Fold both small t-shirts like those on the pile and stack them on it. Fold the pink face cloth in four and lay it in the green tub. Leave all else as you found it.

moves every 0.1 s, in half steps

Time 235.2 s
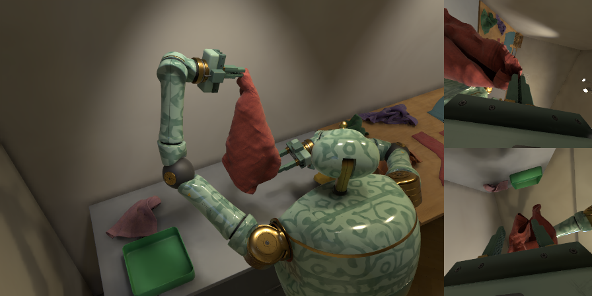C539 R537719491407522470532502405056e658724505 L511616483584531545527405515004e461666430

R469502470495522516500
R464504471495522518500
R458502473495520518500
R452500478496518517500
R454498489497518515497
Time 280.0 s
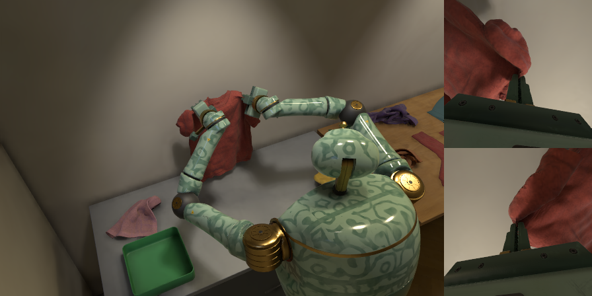C539 R513684557460530586466583455004e607674507 L467685535460530587455411510003e460711439

R511564476513500506500 L510564478512500508500
R515566469511502505500e511530512 L514564471511500505500
R518564462511502505500 L518564462511500505500
R521560454511500505500 L521560454511500505500
R523556450511500505500 L523558450510500507500
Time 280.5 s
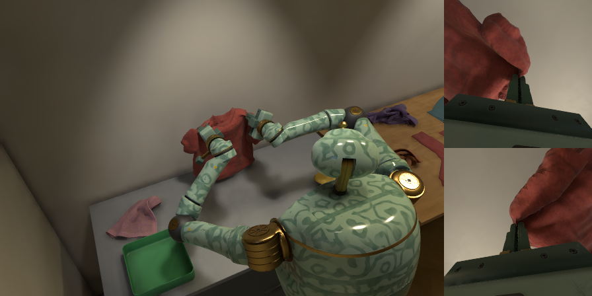C539 R517701547459519589462585464003e611683511 L471701526459519589460408501003e456726427

R524554449511500505500 L526554450510500507500
R525552447511500505500 L525552447513498506500
R525548447511502505500e499540504 L525548447513498506500
R526544450511502505500 L523544450511500505500
R523542450511500505500 L522542452510500507500
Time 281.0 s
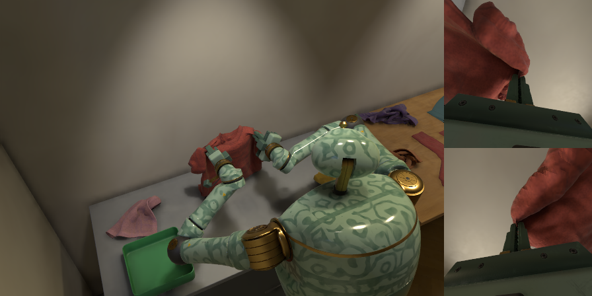C539 R524714534458508590458586473003e612694513 L477714512459508591464407491003e455737414

R521538457513500506500 L521540457510500507500
R520536458513502506500 L520538458511500505500
R517534463513502506500e492548497 L519534464511500505500
R514528468511500505500 L515528469511500505500
R509518482 L509518482507500504500
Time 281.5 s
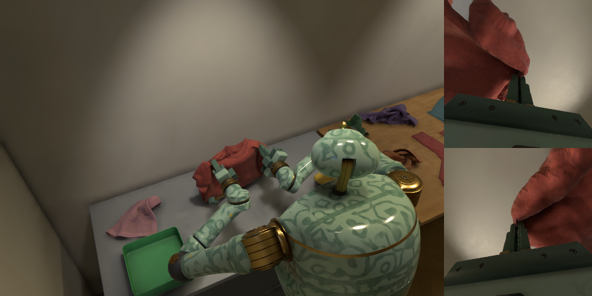C539 R528723524458497591454587481003e611707512 L481724503458497591468407483003e456744403

L504506493503500502500
hold
hold
hold
hold
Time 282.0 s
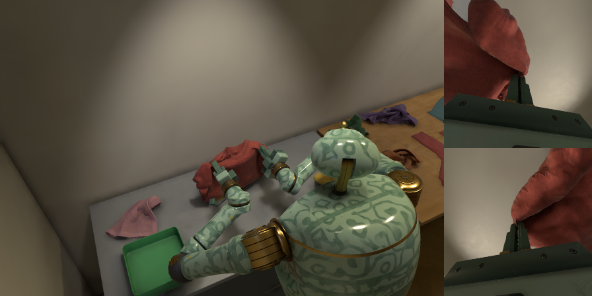C539 R528724524458497591454587481003e611708512 L482724503458497591469407482003e456745402

L498498499
hold
hold
hold
hold
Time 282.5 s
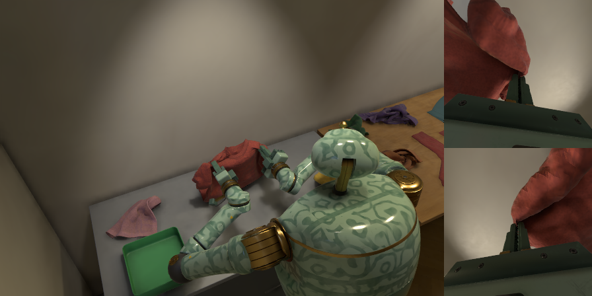C539 R528724524458497591454587481003e611708512 L481724503458497591469407482003e456745402

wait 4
R502500501 L500498500 B499500500
R501500506 L499498504 B498501500
R502498508 L502498508 B496502500
R501498510 L502498511 B495503501
R501498513 L501500513 B493503501
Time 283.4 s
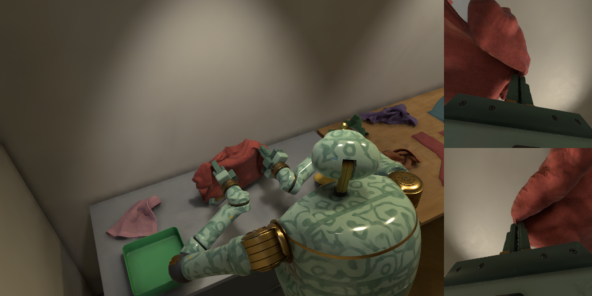C539 R528724525458497591454587481003e611707511 L481724503458497591469407482003e457745402

R503500517 L501500517 B492503501
R504498519502502501500 L503498521 B491504500
R505498522 L504498524 B490504501
R501498524 L502498523 B489505501
R502498525e508478503 L502498525 B488505501
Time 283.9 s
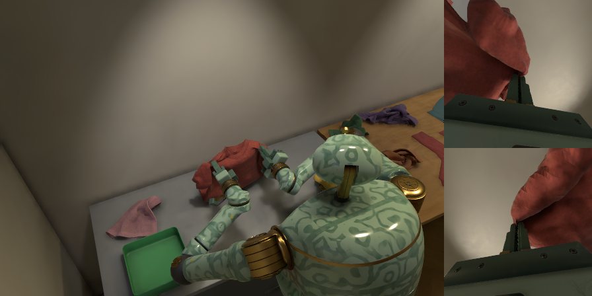C539 R528724525458496591453586482003e613705506 L481724503458497591469407482003e458746401

R504500527e508476503 L503498528 B487506501
R504500531 L504500531 B486506502
R505500532 L504500531500502500500e504494527 B486507502
R504496534500502500500 L502498533e504492527 B485507501
R504498534 L503498535e507494526 B485507501
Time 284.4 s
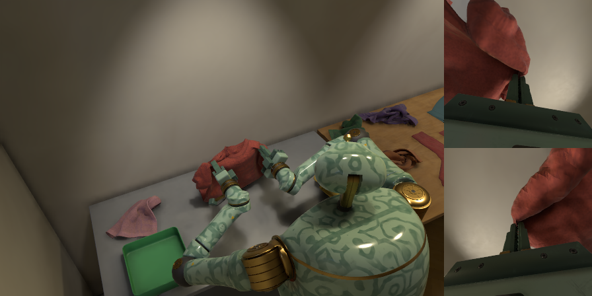C539 R528724525458496591453586482003e614700499 L481724503458496591469407482003e460745399

R504498534 L504498534e510496528 B484506502
R504498534 L503498535 B484507502
R504500534 L503498535 B484507501
R504498534 L503498535 B484507501
R505498537 L505500537500502500500 B484507502
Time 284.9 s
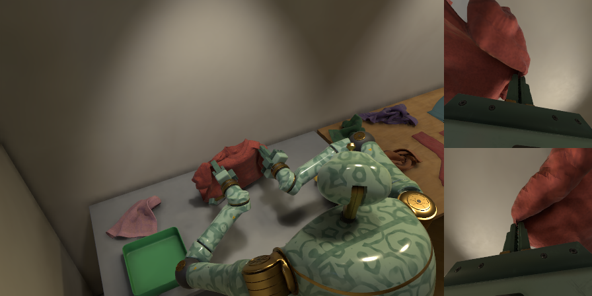C539 R528724525458496591453587482003e616697491 L481724503458496591469407482003e463744397

R504498534500502500500e503486499 L504498534 B485507502
R502500533 L502498533 B485507501
R504500531 L502500533 B485507501
R505498529 L504500531 B486506501
R503496528 L503498528 B487506502
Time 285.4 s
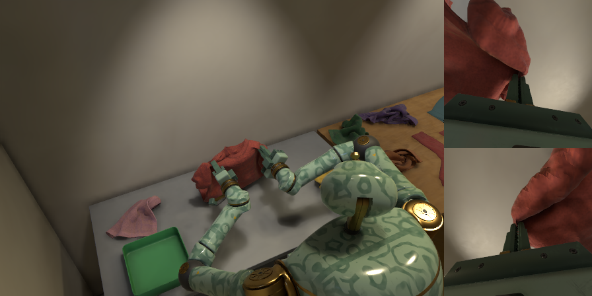C539 R528724525458496591453587482003e616695482 L481724503458496591469407482003e466742394

R503500528 L503498528 B487505502
R502500525 L502498525 B488505501
R504498519e500494500 L503496521 B490505501
R504498519e498490499 L501498520500502500500 B491505501
R502500518 L500502519 B492504501
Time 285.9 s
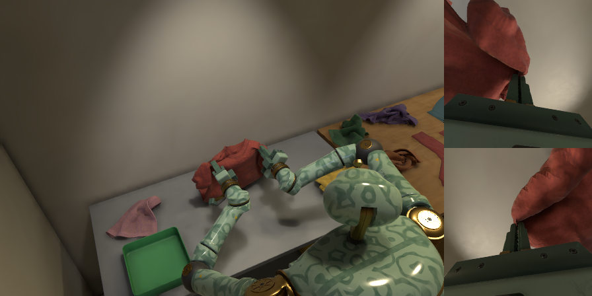C539 R528724525458496591453587482003e616693476 L481724503458497591469407482003e468741392

R502498516500502500500 L503498514 B493503500
R502498511 L505498511 B494502500
R501498510 L501500510 B495502500
R501498506 L500498507 B497501501
hold
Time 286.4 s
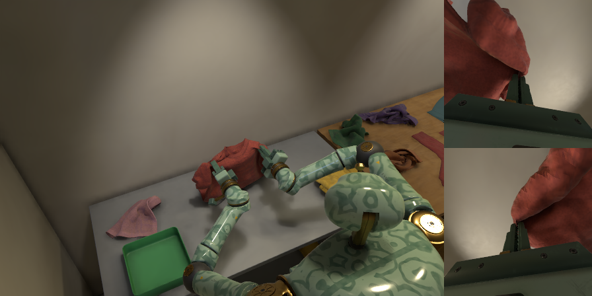C539 R528724525458497591453587482003e616693473 L481724503458496591469407482003e470740391

hold
hold
hold
hold
hold
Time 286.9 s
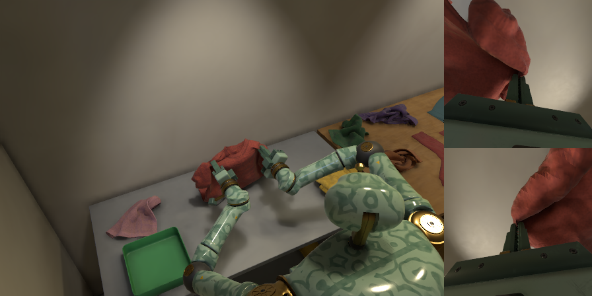C539 R528724525458497591453587482003e616693473 L481724503458497591469407482003e470740391

hold
hold
hold
hold
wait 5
R505508489503492492500 L505508489497508505500
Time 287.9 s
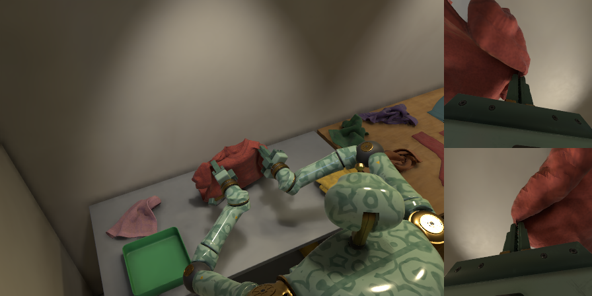C539 R528724525458497591453587482003e616693473 L481724503458497591469407482003e470740391

R510516478507484483500 L511516479493514510500
R513520473507480478500 L513522473492520512500
R513520473507480478500 L513520473491520511500
R514522475509480479500e534500503 L512522474492520512500
R512522474510480478500e538512504 L512520474492520512500
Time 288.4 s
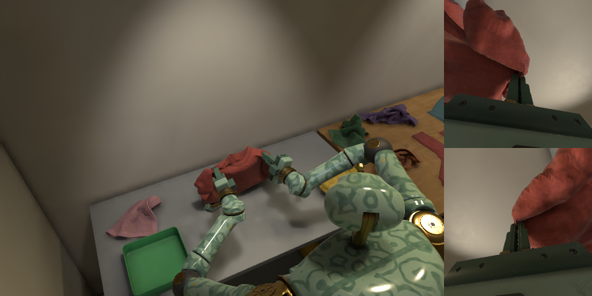C539 R531729519444500583472594481003e623690474 L484729497473500596476403493003e462738382

R512522474511480479500e541514503 L512522474492520512500
R512520474511478479500e542512501 L512518474494520513500
R513522473512478482500e540512500 L512520474493520514500
R513520473512478482500e539510499 L512522474493520514500
R512520474513480480500e537512498 L512520474496522514500
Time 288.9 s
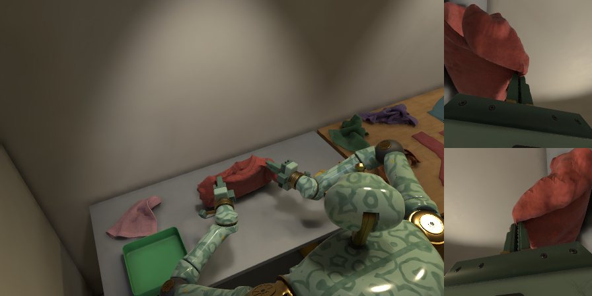C539 R534735512430503571493599488003e633694474 L487735491490504599487401503003e455734374

R512520474515480481500e533512498 L512520474496522514500
R510520473515478484500e535512497 L512520474496522514500
R512522474515478484500e534514496 L512520474496520514500
R512522474515478484500e532514495 L512522474496520514500
R512518474514480485500e532512495 L513520477497520512500
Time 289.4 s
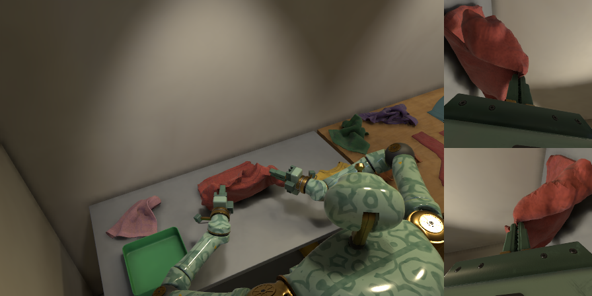C539 R537741506419507558510599502003e642697473 L490741484509507599500400507003e450730366

R508510484509486489500e522508495 L508514484499514509500
R502504494
hold
R501500498
hold
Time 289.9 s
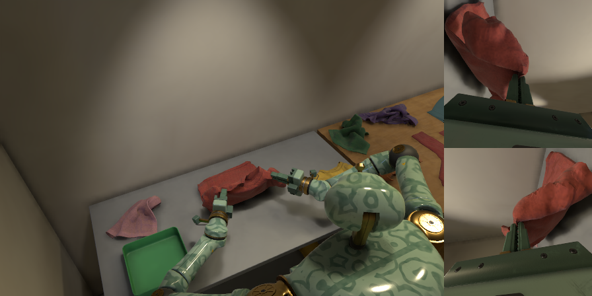C539 R538743504416509553515599507003e645698473 L491743482514508599504400508003e449729364

hold
hold
hold
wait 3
R505506489498502499500e506512499 L504506491496498499500
R509516479494504498500e514522497 L509516479494496498500
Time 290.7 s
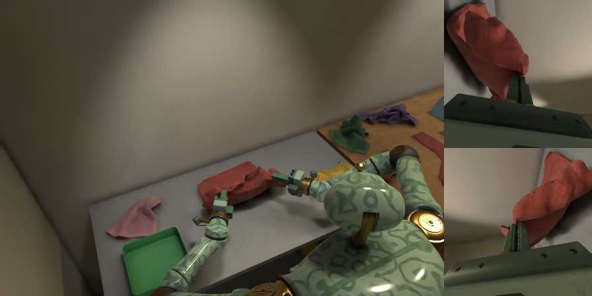C539 R538744502416510554515599506003e645699472 L492744481513510599504401510003e449729364

R513522473494504498500 L513522473493496496500
R515524469494504498500 L515524469493496496500
R516526468492504497500 L515526467493496496500
R516528465492504497500 L516528465495496497500
R518528462492504497500 L517530463495494497500
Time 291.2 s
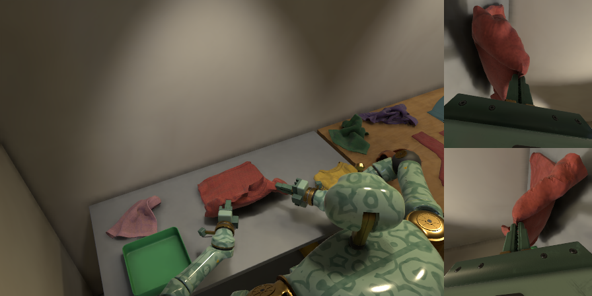C539 R542751494418515556517598499003e648704472 L495751473510515598500401515003e449731360

R519532460492506497500 L519532460493494496500
R519532460490506493500e501512498 L520534458488496497500
R519534457488504490500e497504501 L520536458483496496500
R519534457487504487500 L519536460481496497500
R519536460485504486500 L519538460481494497500
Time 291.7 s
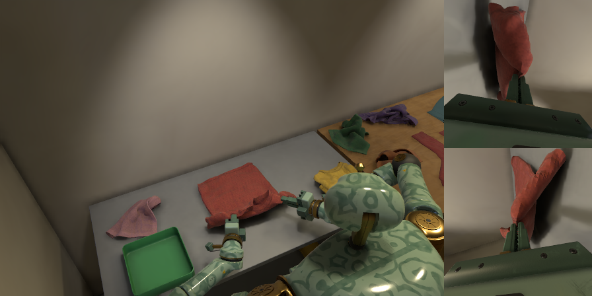C539 R547760484423527557525596488003e649707471 L500760462506527596496404528003e449734355

R518536462484506487500 L521538461481494497500e499498497
R518538462484506487500 L520538463481494497500
R516538465484506487500 L516536468481496497500
R514538468484504487500 L515538469479494496500
R513536473484506487500 L512536474479494496500
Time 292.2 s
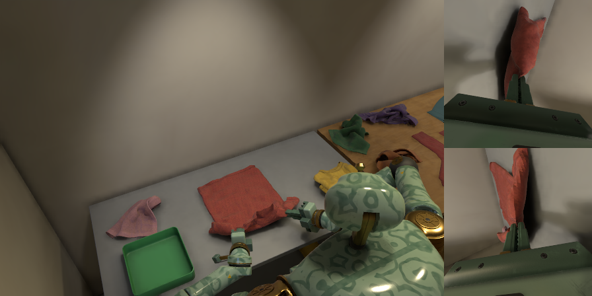C539 R551770475429543556534590473003e648711471 L505770453503544590491411544003e450735355

R511532476484506487500e482502505 L511534476481494497500
R509530479484506487500 L509530479481494497500
R508526484484506487500 L508526484481494497500
R507516490 L505514492488496497500
L502506497
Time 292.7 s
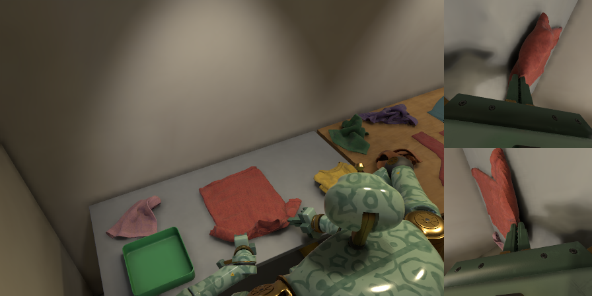C539 R553776471436555553540583462003e644711472 L507776449500556583486418555003e451737357

hold
hold
hold
L501498498
hold
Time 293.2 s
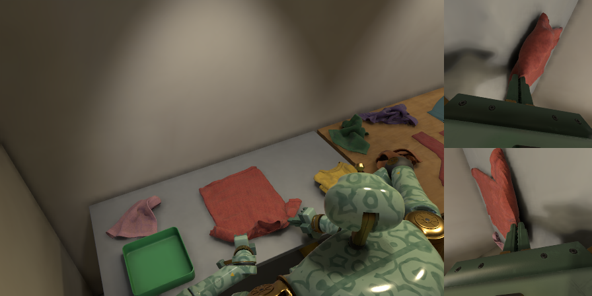C539 R553776471436555553540583462003e644711472 L507776449500556583486418555003e451737357

hold
hold
hold
hold
hold
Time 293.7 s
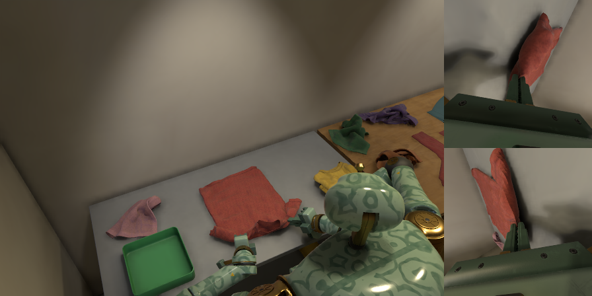C539 R553776471436555553540583462003e644711472 L507776449500556583486418555003e451737357

R500498500498500499500
hold
hold
hold
R501500498500502500500 L498500499500498500500
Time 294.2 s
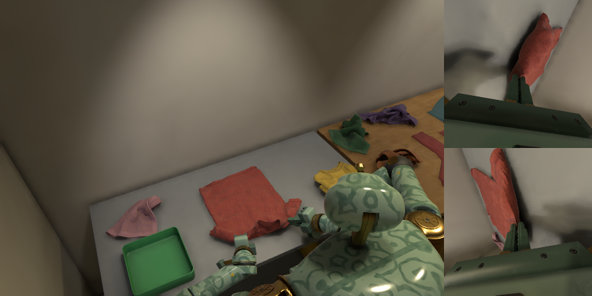C539 R553776471436556553540583461003e644711472 L507776449500556583486418555003e451737357

R506500499499510502500 L497500498501490498500
R511500502498518503500 L494500494502482494500
R515500503498522506500 L496500492502478494500
R515500503498524506500 L496500492503476495500
R517502504498524506500 L493500493503476495500
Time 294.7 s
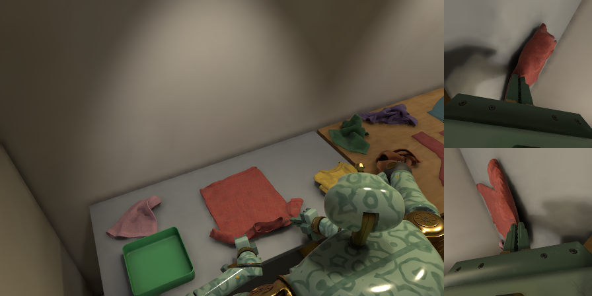C539 R556776472444555562530583454003e644716471 L505777448489555583473418550003e454742357

R515500503498524506500e494524494 L493500493504476493500
R515500503497524508500 L493500493503476495500
R515500503497524505500 L493500493503476495500
R517502504498524506500 L491502492503476495500
R515502503498522506500 L493502493503476495500
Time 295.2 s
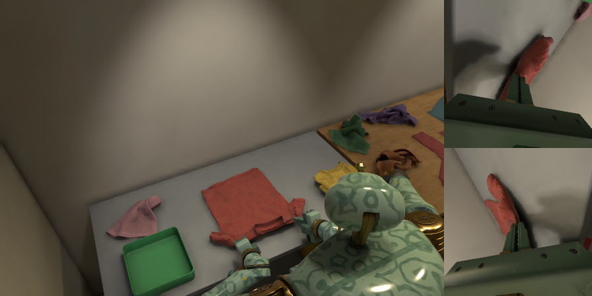C539 R560777472455553571514584447003e643723469 L503777446475553581459418541003e460749357

R511500502499516504500 L494500494e514516504
L495500497500492500500e502504504
R503500502501502498500
hold
hold
hold
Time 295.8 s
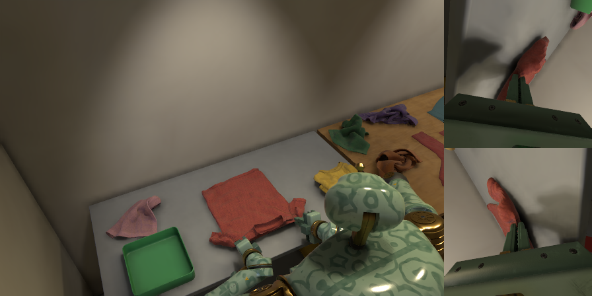C539 R560777473457553573511584446003e643726468 L503777446471553580456419538003e462751357

R504498501500500500510 L497498498501500503510
R504496501500500500519 L498496499501500503520
L500496500
R500496500 L501494498
R502494494 L504494493
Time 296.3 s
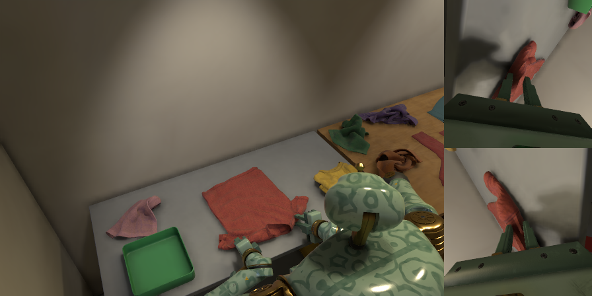C539 R561776473457553573511584446022e644726468 L503776446471553580457418538023e461751357

R506494487 L508496488
R509496482 L508496484
R509494482500500500504 L509494482500500500503
R511484479e501502498 L511486479
R513476477 L514476475
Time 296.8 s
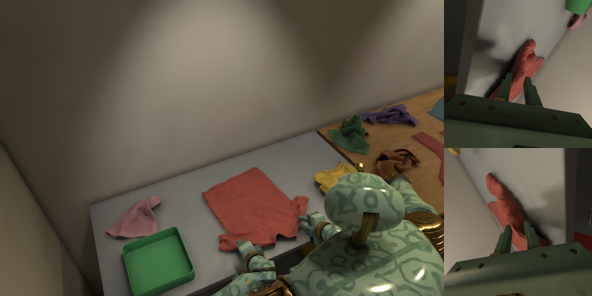C539 R564774468457553573511583446026e645727467 L505774441471553580457418538026e462752356

R515472474 L515472474
R514472475 L514472475
R508482484 L508482484
R502492494 L504494493500500500503
hold
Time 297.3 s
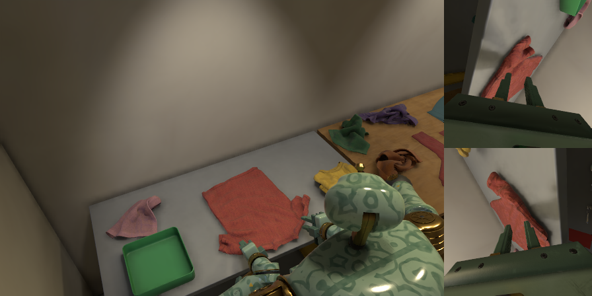C539 R566769464457553573511583446026e646728466 L508770437471553580457418538029e464754354

hold
hold
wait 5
R502490504491512499503 L498492499489492491500
R503478509481522500500 L494484498478486483500e527520525
R502472511476526501500e483496503 L494480498473482480500e539526532
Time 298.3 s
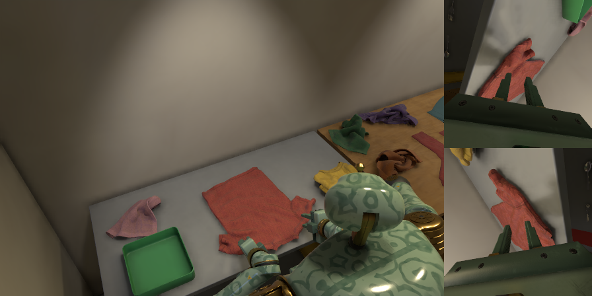C539 R566767465465559572505578438029e645729466 L507768437471563572448426543029e466756356

R499468509474526500500 L494476498473482480500e551534536
R492466504474526500500 L492474497473482480500e567542539
R488466500474526500500 L492472497473482480500e571536549
R484468492477524499503 L494472501477486480500e497476567
R481472485479522498500 L492470504480486482500e427414574
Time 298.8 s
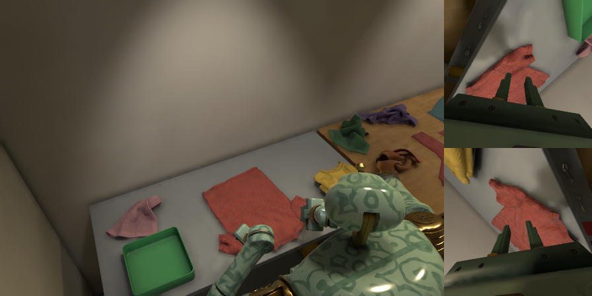C539 R563758465480575563489562423032e636725469 L505761437475582552430448549029e477761368

R475478479479522498500e439442520 L483472501477484485503
R472480470477524499500e432422520 L482468498473482482500
R470484461474526500500e431424514 L484468495473482480500e436388539
R469488456474526500500e432440506 L482470495472482477500e449402524
R469490453474526500503e437456497 L480472494472482477500e461418513
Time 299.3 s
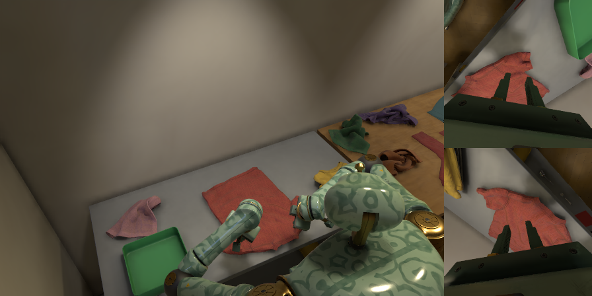C539 R555754456493587549471545416032e619709473 L501753437484595528416472547032e458733381

R467494448474526500500e441468492 L482474495472482477500e470428506
R469496446474526500500e444478490 L483478496473482480500e477438502
R467498445474526500500 L484484495473482480500e481446500
R467500445476526501500 L487490498482480483500e486464496
R466502442476526501500 L486498507497474491500
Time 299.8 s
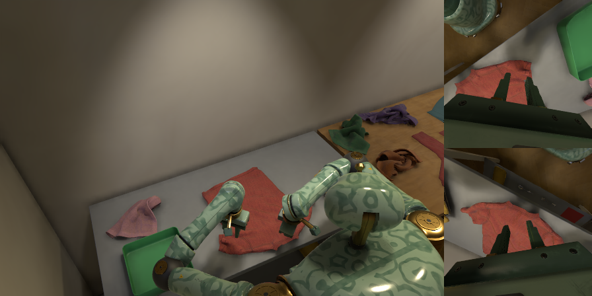C539 R547754442502596529451526417035e604703470 L496749436497600506406495534032e452717382

R467502440474526500500 L487504516507470497500
R467502440473526501503 L487508520512466500500
R469502441473526501500 L486510522512466500503
R471502443476526501500e471518486 L484510521512468500500
R471502443476526501500 L482510524511468502500
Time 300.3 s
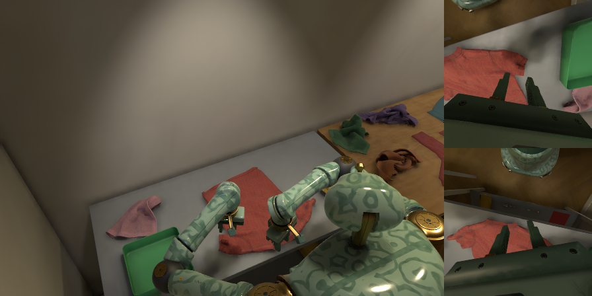C539 R538755427506600505432508427038e594704466 L492752442494599514400494505035e452719381

R472502441476524501500 L481510526511466502500
R474502445481518500500 L481512526510466499500
R475502450492508502503 L481512526510468499500e506518502
R474502452 L481512526512468500500
R476502453 L481512526512468500500
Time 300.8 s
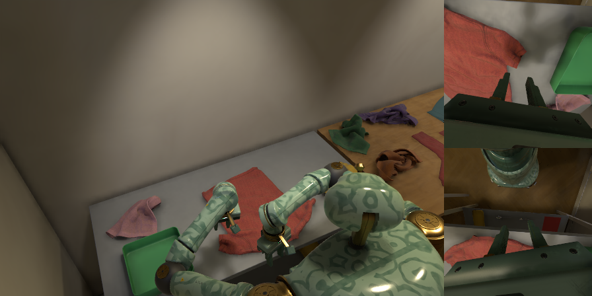C539 R531755414506600494424500435041e586706462 L487755449489597520404494474035e453722381

R478502457500500500500e464504474 L481510526512468500500
R481502459e469506475 L482510524511468502500
R482502462e470504476 L483510522511466502500
R482502462e472502477 L484508521512466500500
R483502465500500500503 L485508519512468500500
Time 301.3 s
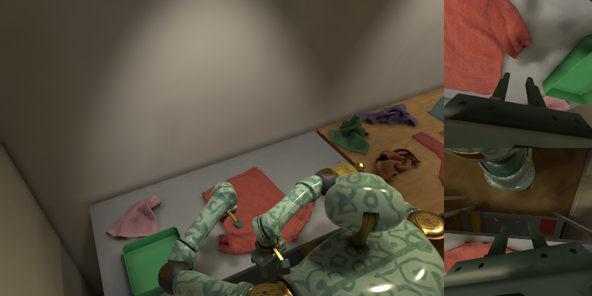C539 R526756403506600494424501435041e577707455 L482758455482595525416498446035e455724383

R486500467 L486506517512468500500
R490500475 L491504511509474501500
hold
L500500500
hold
hold
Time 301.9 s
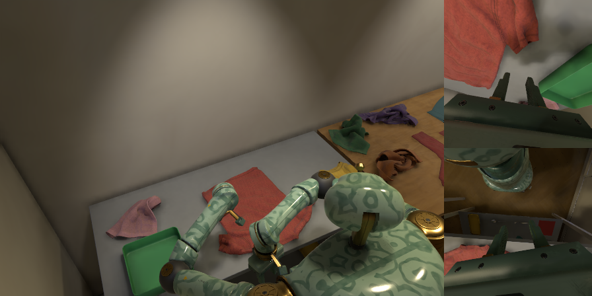C539 R524756400506600494424501435044e574706452 L481759457478594526424500435035e455725383

hold
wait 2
L500498500 B502501498
B505503497
B509504495
B512505493
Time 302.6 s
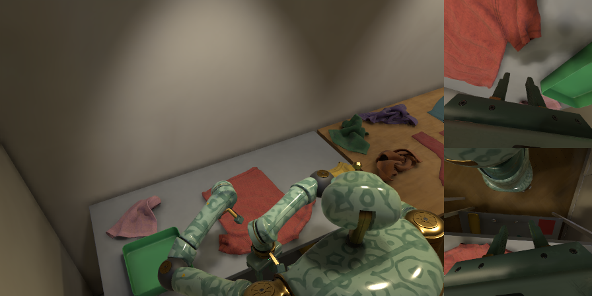C539 R522756402506600494424501436044e573706453 L480759460478594526423500436035e454725386

B514506491
B516507490
B518508489
B520509488
B522510487
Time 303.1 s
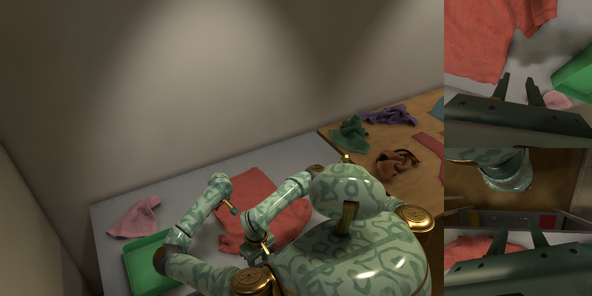C539 R517756411506600493421501439044e570706460 L477759471479594527421500439035e448725397

B523511486
B524511485
B525511485
B526511485
B526512484
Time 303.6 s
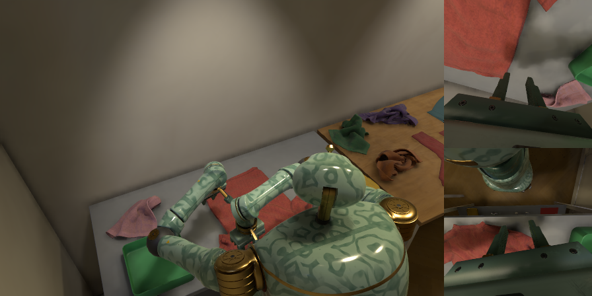C539 R510756424505600493418501443044e565706470 L473759486480594528418500443035e441725413

B526512484
B525511485
B524511486
B523510486
B521509487
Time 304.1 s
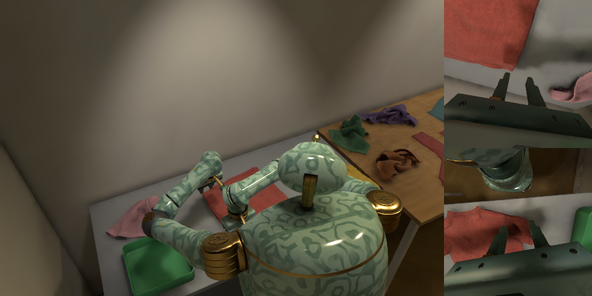C539 R504756437505600493415501447044e561706480 L470759501482594529415500448035e434725430

B520509488
B518508489
B516507490
B513506492
B510505494
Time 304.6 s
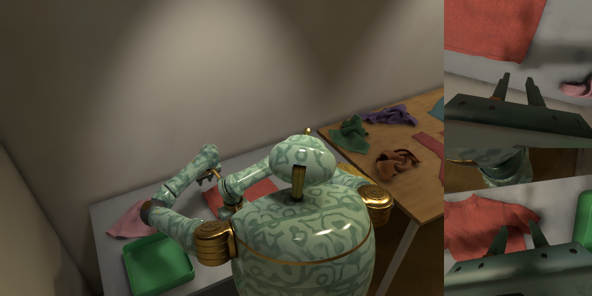C539 R500756446505600492413500451044e559706487 L469759511483594530413500451035e430725443

B507503496
B504502497
hold
hold
R499502497500500500497 L501502498
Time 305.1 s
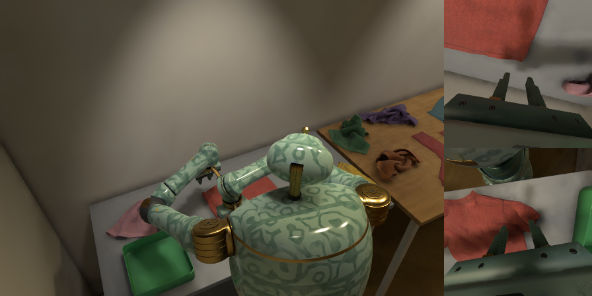C539 R499756447505600493413501451044e559706489 L468759513483594530413500451035e429725445

R489522495 L500518500495500497500
R478542490 L502536501488500492500
R472554489 L501546503486500493500
R470554487501498503495 L502546501486500493500
R472554489e481548474 L502546501487498491500
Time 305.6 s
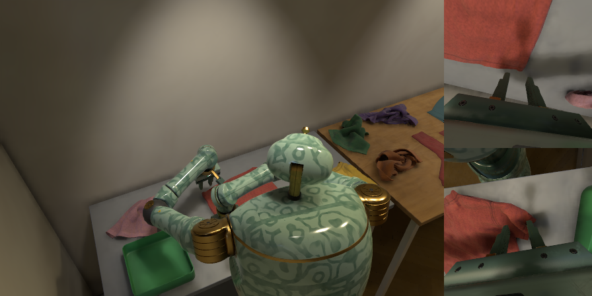C539 R493768445505600493413500450036e555714485 L469769513489597520413500451035e431728446

R474552488e484548473 L502544501488498492500
R484550492 L500544500492500495500
R493544496 L500542500
R498544499 L500542500
R500540500 L501540498
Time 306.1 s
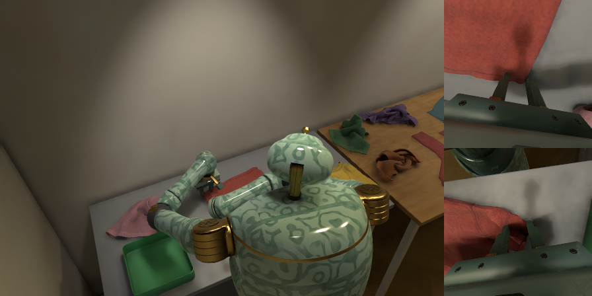C539 R490781444504600493413500450036e553724480 L469781514492599515413500451035e434733445

R502528501 L501528498
R501514498 L501514498502500501497
R503506499 L503504499502500501509
R504506501500500500494 L503502502500500500496
R508506503 L505502503
